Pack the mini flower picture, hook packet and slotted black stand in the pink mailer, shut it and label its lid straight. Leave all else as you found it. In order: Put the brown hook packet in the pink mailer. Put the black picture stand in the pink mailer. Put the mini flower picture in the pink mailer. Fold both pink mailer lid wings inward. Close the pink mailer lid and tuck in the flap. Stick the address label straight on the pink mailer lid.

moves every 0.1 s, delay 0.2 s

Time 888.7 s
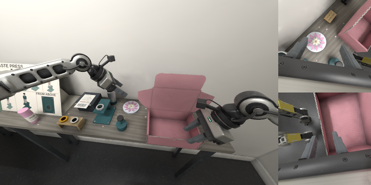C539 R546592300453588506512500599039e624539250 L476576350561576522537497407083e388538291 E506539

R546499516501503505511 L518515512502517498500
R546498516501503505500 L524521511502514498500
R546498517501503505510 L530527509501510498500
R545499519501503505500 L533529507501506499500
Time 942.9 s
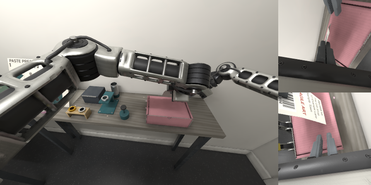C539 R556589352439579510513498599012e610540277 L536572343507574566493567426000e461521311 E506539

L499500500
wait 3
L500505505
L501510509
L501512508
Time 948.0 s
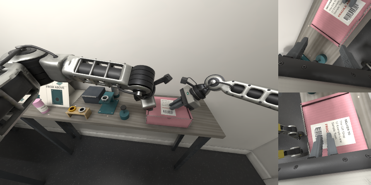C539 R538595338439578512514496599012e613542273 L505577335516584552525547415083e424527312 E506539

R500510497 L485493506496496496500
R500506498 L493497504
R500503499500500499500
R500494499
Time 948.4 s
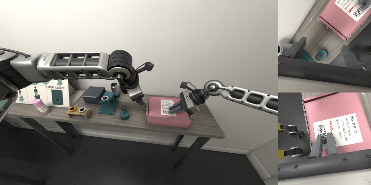C539 R537599336439578512514496599012e613544272 L495573339522587545536536414090e411528307 E506539

R502484498499501499513 L500500500
R511475498499506499500
R521475497498511499523
R528478496498514498500
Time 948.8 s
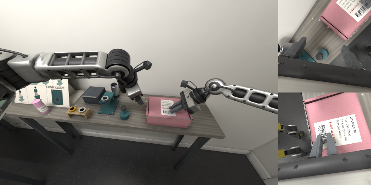C539 R538594335440579513516496599025e615541270 L494573339522587545537535414090e411528307 E506539

R532482495498516497515
R533483495497517497500
R533484495497517497515
R532484495497516497500
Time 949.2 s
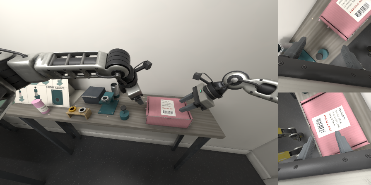C539 R549586334446581522534498594055e620537262 L494573339522587545537535414090e411528307 E506539

R532484495497516498514
R532484495497516498500
R529486495498515497506
R522489496498512497500
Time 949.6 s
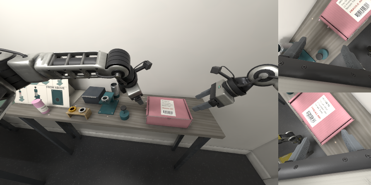C539 R566578331457585532560500580084e625533250 L494573339522587545537535414090e411528307 E506539

R515493497498508498500
R508496499
R503499500500501500500
hold
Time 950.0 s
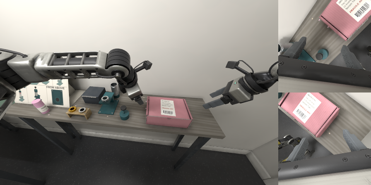C539 R574573330465587535571500570090e626532246 L494573339521587545537535414090e411528307 E506539

hold
hold
hold
hold
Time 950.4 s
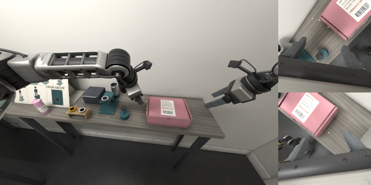C539 R575573330465587536572500569090e626532246 L494573339521587545537535414090e411528307 E506539

hold
hold
hold
hold
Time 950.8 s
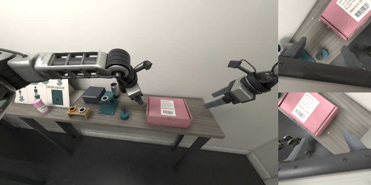C539 R575573330465587536572500570090e626532246 L494573339521587545537535414090e411528307 E506539

hold
hold
hold
hold
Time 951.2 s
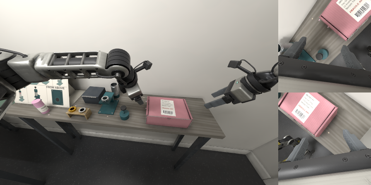C539 R575573330465587536572500570090e626532246 L494573339521587545537535414090e411528307 E506539

done
